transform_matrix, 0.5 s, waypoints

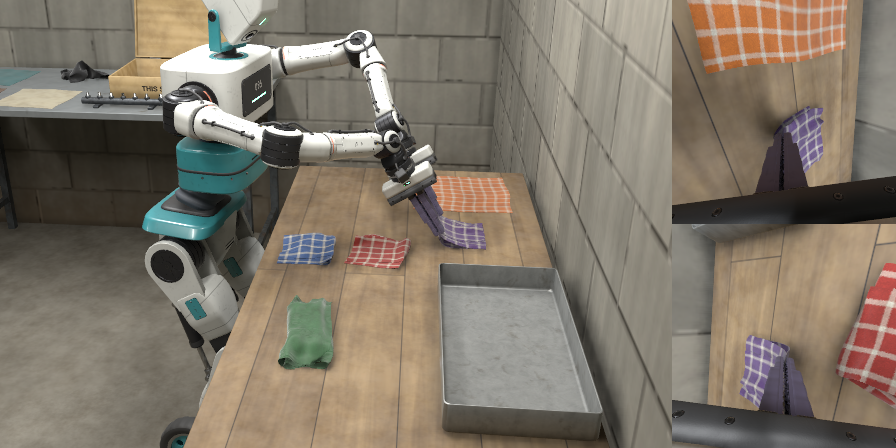R 648 -87 44, 52 10 -85, -83 -15 -53, 4. L 629 20 44, 55 -13 -83, 83 15 53, 2. Base. Camera 914 -1910 876, -25 88 -41, 96 28 0
right matrix: 0.184 -0.833 0.521 0.648 -0.983 -0.152 0.104 -0.087 -0.008 -0.532 -0.847 0.044; gripper: 0.004
left matrix: -0.054 0.834 0.549 0.629 0.980 0.149 -0.130 0.020 -0.191 0.531 -0.825 0.044; gripper: 0.002
base: 0.000 0.000 0.000

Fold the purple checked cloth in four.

right matrix: 0.176 -0.867 0.465 0.627 -0.984 -0.156 0.081 -0.091 0.003 -0.472 -0.881 0.025; gripper: 0.005
left matrix: -0.071 0.867 0.493 0.608 0.978 0.158 -0.138 0.017 -0.198 0.472 -0.859 0.026
